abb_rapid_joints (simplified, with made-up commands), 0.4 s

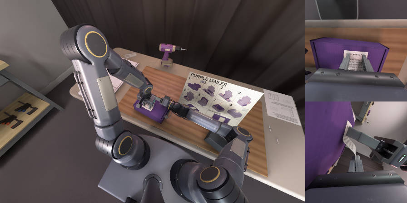R joints 32 104 60 102 18 6 -75, 425 189 143, 12 99 -2, -50 8 86, 0. L joints 0 29 -1 126 -40 31 28, 363 207 103, 1 -1 -100, 12 99 -1, 36. Torso joints 503. Base. Camera 36 27 762, 48 20 -85, 39 -92 0
T_ROB_R: MoveAbsJ [32.1,103.7,60.4,101.6,18.2,5.8,-74.7], v10, fine, tool0;
T_ROB_R: g_MoveTo 0.2;
T_ROB_L: MoveAbsJ [-0.1,28.7,-0.7,125.6,-40.0,30.8,28.1], v10, fine, tool0;
T_ROB_L: g_MoveTo 35.9;
Set_torso [502.6];
Set_base [0.0,0.0,0.0];

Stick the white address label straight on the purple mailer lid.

T_ROB_R: MoveAbsJ [32.6,104.7,61.1,101.4,18.3,6.0,-74.7], v10, fine, tool0;
T_ROB_R: g_MoveTo 15.2;
T_ROB_L: MoveAbsJ [0.1,29.6,-1.1,125.7,-40.4,30.5,28.2], v20, fine, tool0;
T_ROB_L: g_MoveTo 36.1;
Set_torso [501.5];
Set_base [0.0,-0.1,0.0];
